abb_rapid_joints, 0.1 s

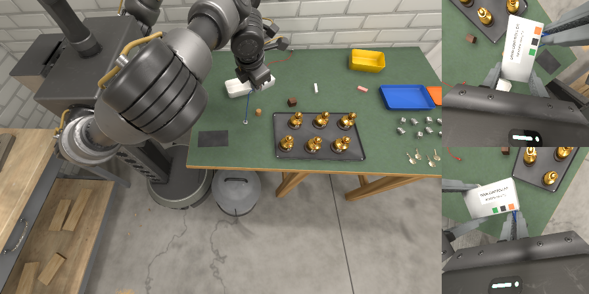R joints 128 11 -104 96 -65 26 -30, 529 -19 286, 18 21 -96, 53 -84 -8, 6. L joints 136 15 -119 102 -50 32 -55, 526 69 278, 14 -21 -97, -85 -53 -1, 54. Torso joints 726. Base. Camera 474 -464 737, -9 44 -89, 100 5 -7
T_ROB_R: MoveAbsJ [128.3,10.6,-103.7,95.8,-65.3,26.5,-30.0], vmax, fine, tool0;
T_ROB_R: g_MoveTo 6.5;
T_ROB_L: MoveAbsJ [136.3,14.7,-119.2,101.9,-49.9,32.2,-54.6], vmax, fine, tool0;
T_ROB_L: g_MoveTo 53.7;
Set_torso [726.0];
Set_base [0.0,0.0,0.0];

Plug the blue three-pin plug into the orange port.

T_ROB_R: MoveAbsJ [128.5,11.1,-103.1,97.4,-65.5,25.5,-27.9], vmax, fine, tool0;
T_ROB_R: g_MoveTo 0.0;
T_ROB_L: MoveAbsJ [136.2,14.9,-118.9,102.1,-49.3,32.8,-55.9], vmax, fine, tool0;
T_ROB_L: g_MoveTo 40.0;
